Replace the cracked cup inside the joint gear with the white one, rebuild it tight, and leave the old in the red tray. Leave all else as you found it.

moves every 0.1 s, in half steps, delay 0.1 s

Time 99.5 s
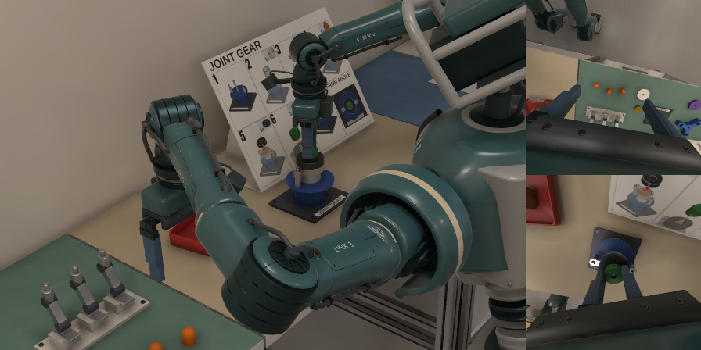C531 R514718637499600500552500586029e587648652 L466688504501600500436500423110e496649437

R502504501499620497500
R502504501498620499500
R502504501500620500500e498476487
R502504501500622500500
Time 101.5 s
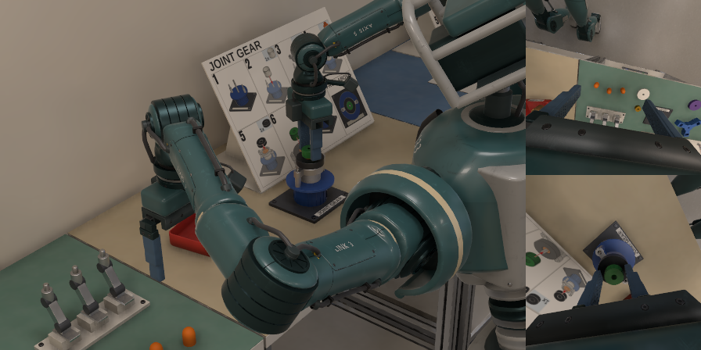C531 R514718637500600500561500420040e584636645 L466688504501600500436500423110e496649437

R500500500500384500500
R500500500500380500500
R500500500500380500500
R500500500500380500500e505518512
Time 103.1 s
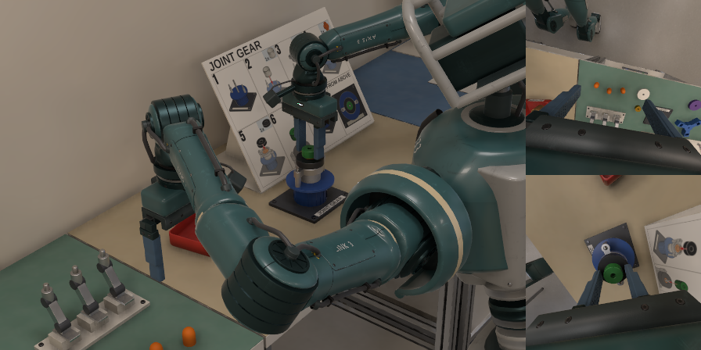C531 R514718637500600500412500548040e587653654 L466688504501600500436500423110e496649437

R500502500500380500500
R500500500500380500500e501508503
R500500500500380500500
R500498500500378500500
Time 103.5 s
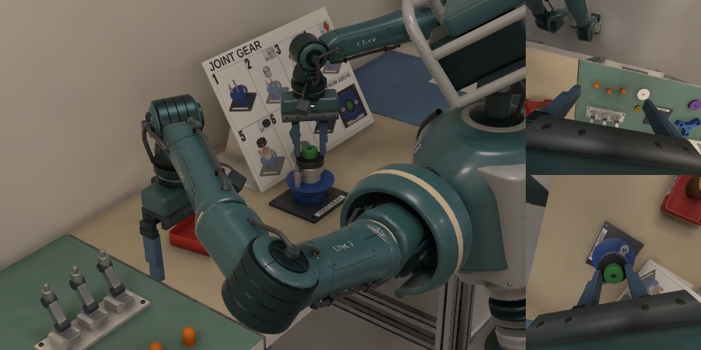C531 R514718637500600500407500462040e587656655 L466688504501600500436500423110e496649437

R501500498500378500500
R500500500500380500500
R500500500500380500500e497506501
R500500500501388498460
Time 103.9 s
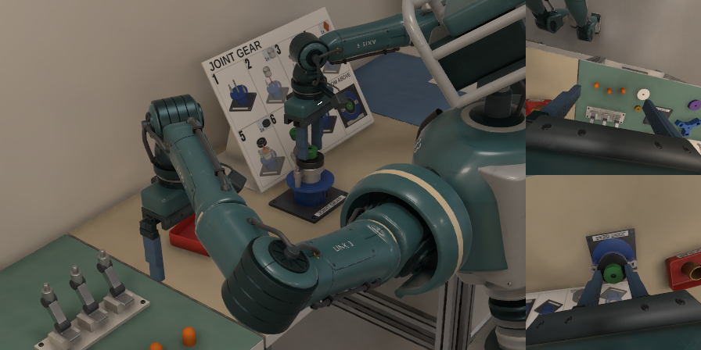C531 R514718637500600500471500404040e587659656 L466688504501600500436500423110e496649437

R500500500501430498500
R500500500500474500500
hold
R500500500500508500500
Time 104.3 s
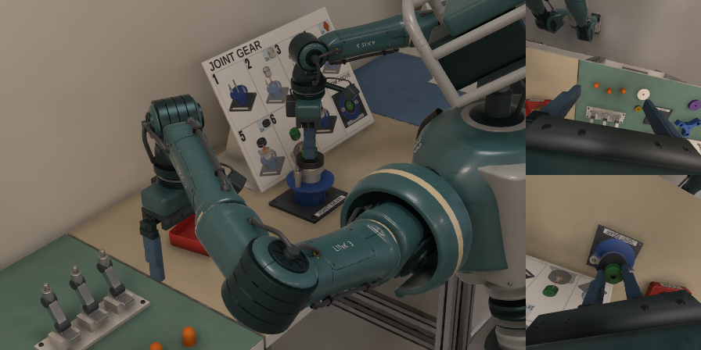C531 R514718637500600500491500400029e587660656 L466688504501600500436500423110e496649437

R500500500500550500500
R500500500500594500500
R500500500500616500500e502484496
R500500500500620500500
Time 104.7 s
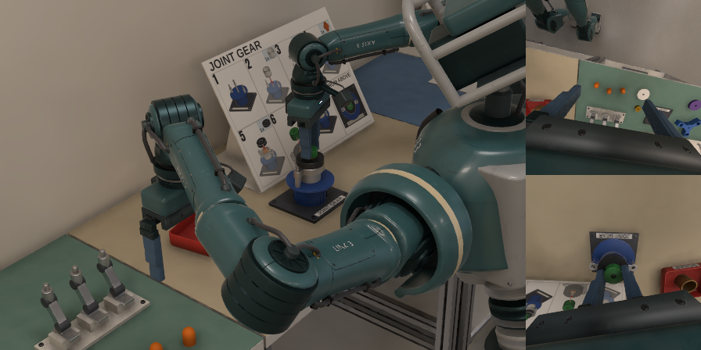C531 R514718637500600500439500421029e587658656 L466688504501600500436500423110e496649437

R500500500500620500500
R500500500500620500500
R499500502500622500500
R499500502500622500500e500482496
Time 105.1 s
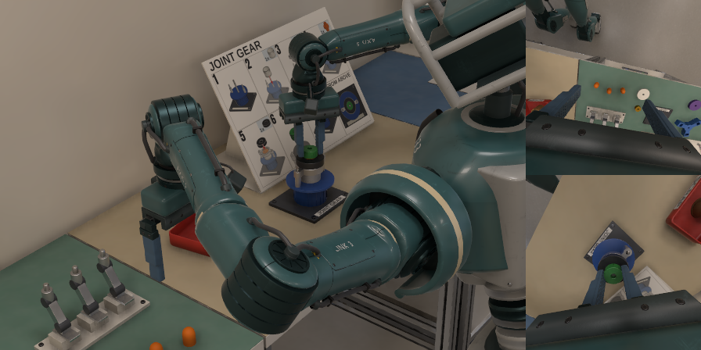C531 R514718637500600499400500509029e587656655 L466688504501600500436500423110e496649437

R502500501501620498500
R502500501501620498500
R502500501501622498500
R502500501501622498500e499482493
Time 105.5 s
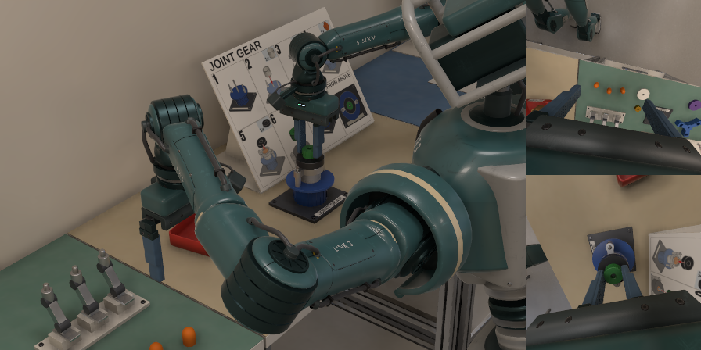C531 R514718637500600499436500577029e587653654 L466688504501600500436500423110e496649437

R502500501501620498500
R502500501501620498500
R502500501501620498500
R502500501501620498500e498478492
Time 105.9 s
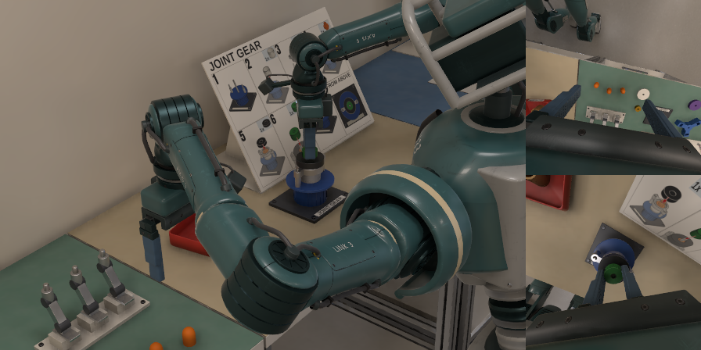C531 R514718637499600500530500596029e587650653 L466688504501600500436500423110e496649437

R502500501501620498500
R502500501501620498500
R502500501500622500500e497478489
R502500501500622500500
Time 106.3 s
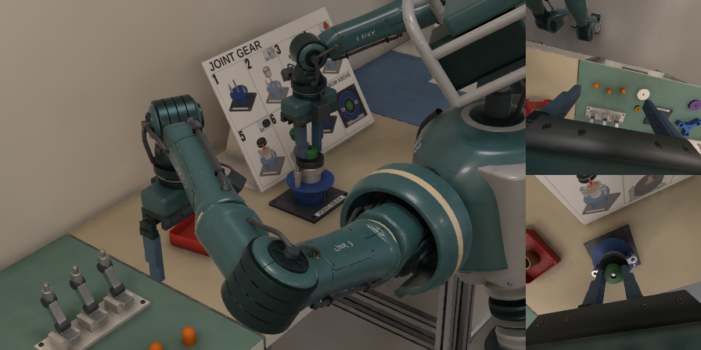C531 R514718637499600500588501547029e586645651 L466688504501600500436500423110e496649437

R502500501500620500500
R502500501500620500500
R502500501500620500500e493474483
R502500501500620500500
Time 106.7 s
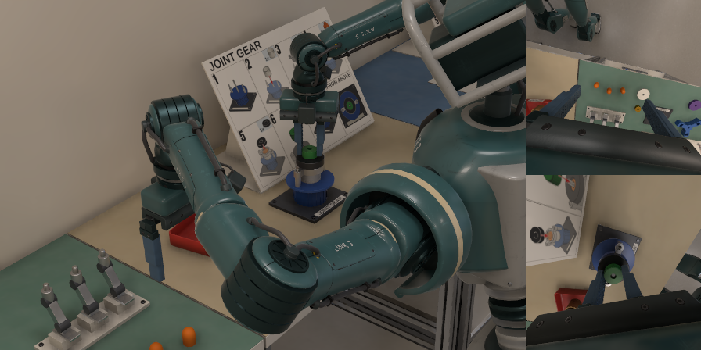C531 R514718637500600500592501461029e585640648 L466688504501600500436500423110e496649437

R502500501500622500500
R502500501500614500500
R501500503500570500500
R501500503500526500500
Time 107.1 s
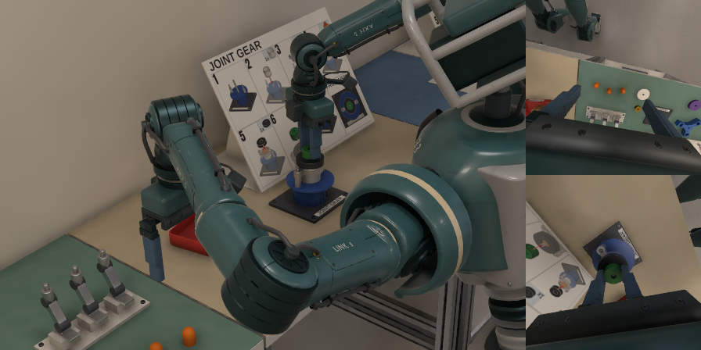C531 R514718637500600500541500409029e584636645 L466688504501600500436500423110e496649437

hold
hold
R501500503500498500511
hold
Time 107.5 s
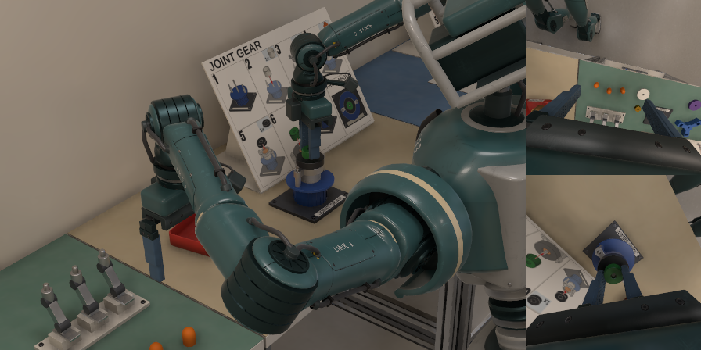C531 R514718637500600500539500408035e584636645 L466688504501600500436500423110e496649437

hold
R498500499500500500500
R498500499500492500500
R500500500500450500500
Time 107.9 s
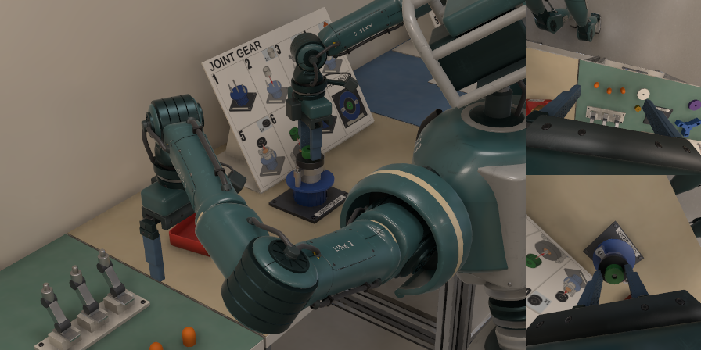C531 R514718637500600500545500411040e584636645 L466688504501600500436500423110e496649437

R500500500500406500500
R501500498500384500500e506520514
R499500497500380500500
R498500499500380500500
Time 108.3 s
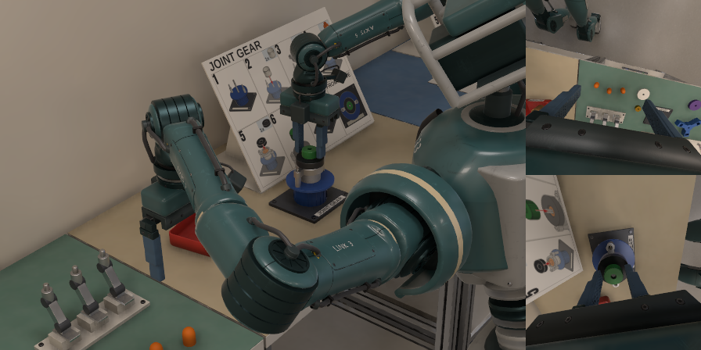C531 R514718637500600500593500464040e585640648 L466688504501600500436500423110e496649437

R500500500500380500500
R500500500500380500500
R500500500500378500500e504516509
R500500500500378500500
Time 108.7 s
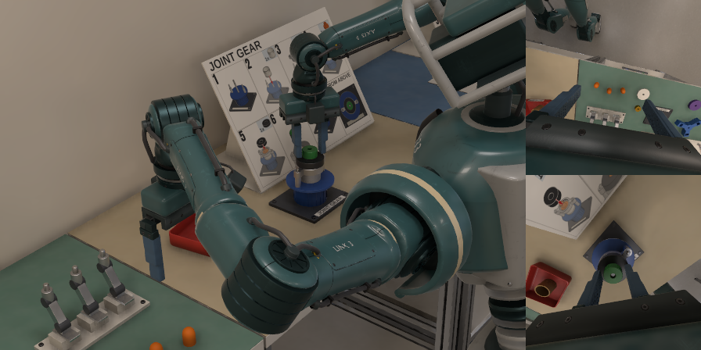C531 R514718637500600500587500550040e586645651 L466688504501600500436500423110e496649437

R500502500498380499500
R500502500500380500500
R500500500500380500500
R500500500500380500500e502512505
